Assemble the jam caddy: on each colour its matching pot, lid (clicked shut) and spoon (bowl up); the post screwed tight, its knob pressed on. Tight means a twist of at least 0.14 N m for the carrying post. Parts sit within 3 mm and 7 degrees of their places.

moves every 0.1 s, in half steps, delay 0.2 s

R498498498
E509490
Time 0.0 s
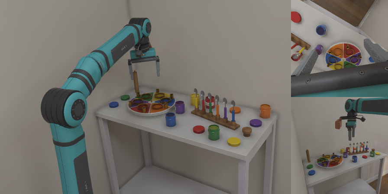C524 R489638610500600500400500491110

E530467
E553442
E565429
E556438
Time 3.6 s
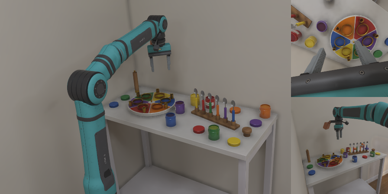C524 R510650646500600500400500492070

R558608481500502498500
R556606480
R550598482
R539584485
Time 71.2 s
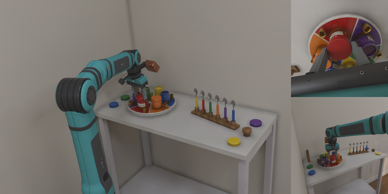C524 R478683652511599513425500566054

R503504503480500517500
R500506500480500517500
R497508497485500510500
R496512493492500507500
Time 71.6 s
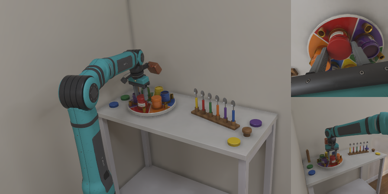C524 R479685653504600505425500566054

R496518495497500503500
R497520497
R497524497
R497524497
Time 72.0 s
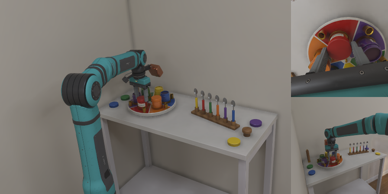C524 R479686653500600501425500566054

hold
hold
R497512497
R497502497498500501513
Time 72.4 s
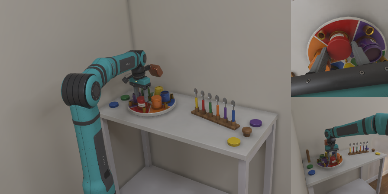C524 R479687653501600501425500566054

R497500497
hold
hold
hold
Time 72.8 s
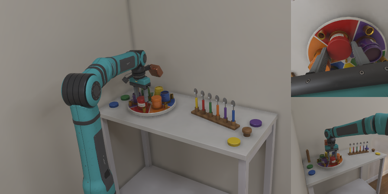C524 R479687653501600501425500566054

hold
R500494497
R500482497
R500464497
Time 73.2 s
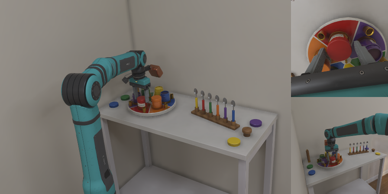C524 R479687653500600500425500566067

R510436494500502500500
R525414486500504500500
R556414472500508500500
R581428462500512500500
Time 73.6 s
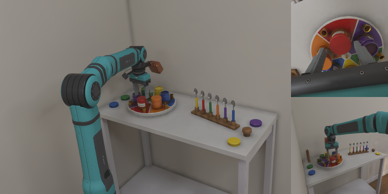C524 R480679652500600500425500566067

R604450454500518500500
R613468450499522499506
R616482448499524499500
R616488446499524499500
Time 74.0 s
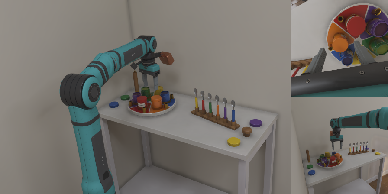C524 R495667646500600501431499573067

R616490446498524499500
R617492447500526497500
R617492446500526497500
R616492447499526497500
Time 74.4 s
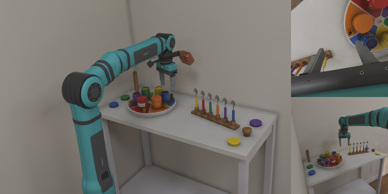C524 R520665635499600500446500584073

R618492446498526499500
R617490447498526499500
R617492445500526500500
R616492448501524498500
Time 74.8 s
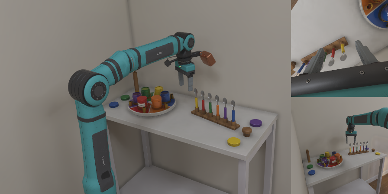C524 R539663627500600500459500591073

R617492446499524497500
R617492447499526497500
R618490447499526498500
R618492447499526498500
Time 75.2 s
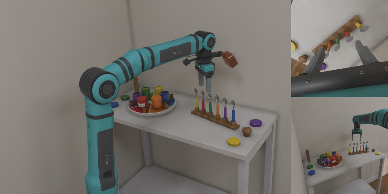C524 R561662617500600501474499597073

R617492446498526500500
R616494447500526500500
R615504447500526500500
R612518448500524498500
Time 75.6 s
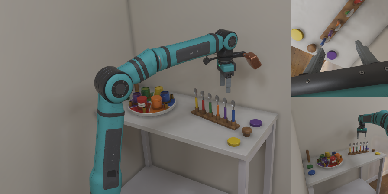C524 R583661607499600500491500600073

R603544453498524498500
R590568459498524498500
R569594469498522498500
R548608478500518498500
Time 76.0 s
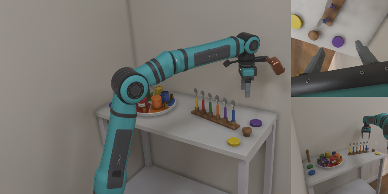C524 R604666599500600500507500600073

R526606485500514498500
R513594492500508500500
R505568495500504500500
R502544498
